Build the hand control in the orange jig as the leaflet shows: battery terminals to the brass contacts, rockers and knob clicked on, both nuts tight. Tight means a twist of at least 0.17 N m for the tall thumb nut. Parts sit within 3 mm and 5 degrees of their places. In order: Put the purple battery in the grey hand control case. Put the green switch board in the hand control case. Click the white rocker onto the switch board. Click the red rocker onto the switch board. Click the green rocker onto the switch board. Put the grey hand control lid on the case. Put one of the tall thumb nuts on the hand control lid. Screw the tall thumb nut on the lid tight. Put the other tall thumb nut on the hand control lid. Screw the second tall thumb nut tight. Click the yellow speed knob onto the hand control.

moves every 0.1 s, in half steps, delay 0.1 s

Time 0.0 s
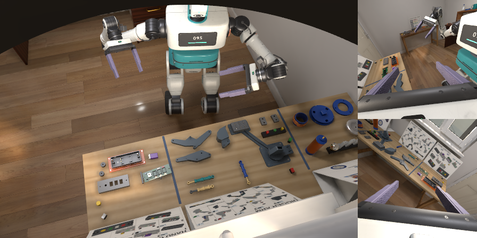C559 R436762473534553422425465444128e392790558 L546758452408539505508506600128e632783498

hold
B500500497
B502500489
B503500477
L498500499 B505500465
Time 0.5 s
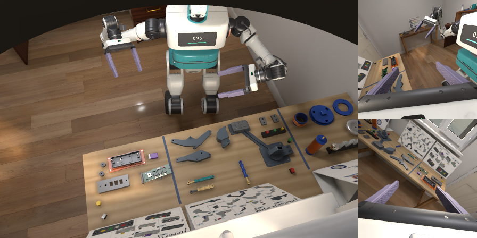C559 R433762475531553421423465446128e392790562 L543758450408539508511506599128e630783493

R497500501 B506500455
L498500499 B507500446
R499500502 B508499438
B509499432
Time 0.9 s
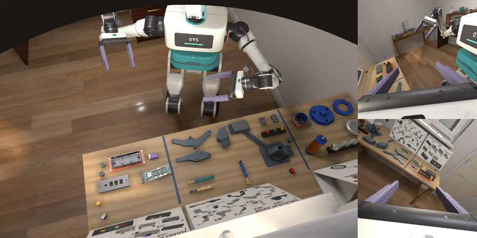C559 R420762488518553417416465459128e394790580 L524758446411539522527506596128e617783474

L498500499 B510499427
R500500500 B510500424
B510499422
B510499423
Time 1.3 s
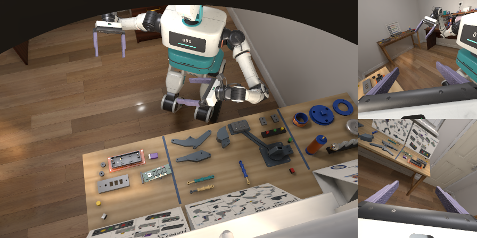C559 R405762509499553415409465479128e400791604 L497758444418539542548506587128e593783450

B510499425
L500500500 B509500429
B509500435
B508500443
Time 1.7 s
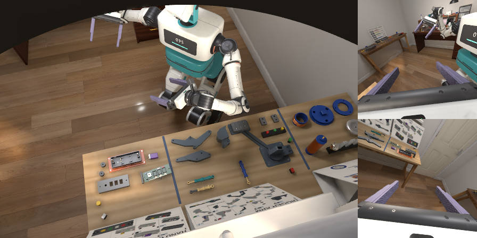C559 R395762531480553418406465500128e412791625 L471758448430539559566506575128e567783433

B507499451
R501500498 L502500501 B505499460
B503500471
L503500499 B502500483
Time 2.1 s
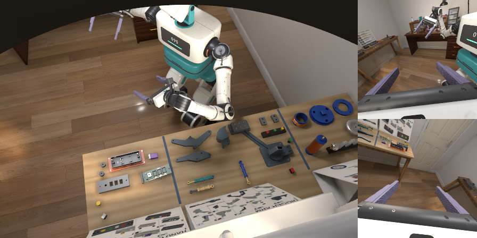C559 R392762545470553421407465512128e420790637 L457758454437539567575506566128e550783427

R501500498 L503500497
B506500499
B515500500
B526500500
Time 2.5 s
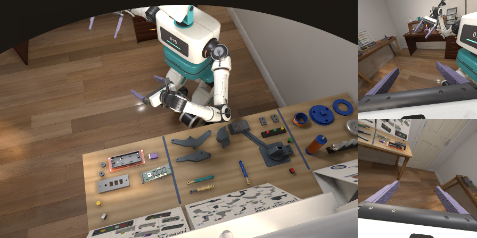C559 R390762544469553421407465513128e419790636 L454757452438539568575506565128e547783424

B535500500
B544500500
B551500500
B557500500
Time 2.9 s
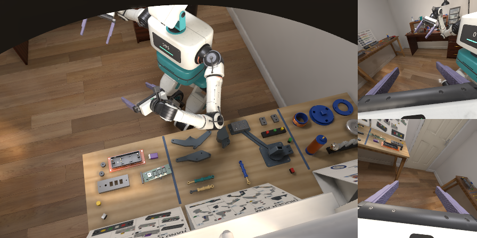C559 R378762531469553421407465513128e406790622 L441758438438539568575506565128e534783411

B562500500
B566500500
B567500500
B567500500
